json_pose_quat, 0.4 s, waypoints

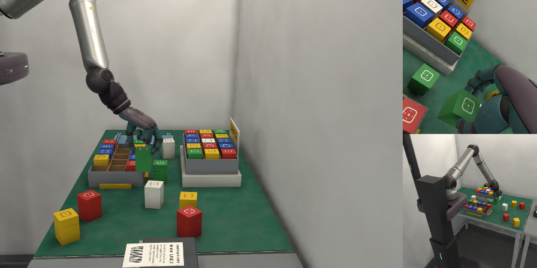R 573 -171 142, 0 -1 -100, 100 -1 0, 40, tips 15 20 124, 24 75 125, 6 75 125, -10 40 58, -21 40 53. Base. Camera 667 -1239 520, 7 95 -29, 100 -6 3
{"arm": {"position": [0.573, -0.171, 0.142], "rotation": [0.003, 0.712, 0.703, -0.002], "gripper": 0.040, "thumb": [0.015, 0.020, 0.124], "index": [0.024, 0.075, 0.125], "middle": [0.006, 0.075, 0.125], "ring": [-0.010, 0.040, 0.058], "little": [-0.021, 0.040, 0.053]}, "base": [0.000, 0.000, 0.000]}

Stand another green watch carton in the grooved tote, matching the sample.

{"arm": {"position": [0.475, -0.124, 0.152], "rotation": [-0.001, 0.714, 0.700, 0.002], "gripper": 0.026, "thumb": [0.016, 0.031, 0.122], "index": [0.023, 0.069, 0.124], "middle": [0.006, 0.069, 0.123], "ring": [-0.010, 0.042, 0.056], "little": [-0.021, 0.041, 0.052]}}
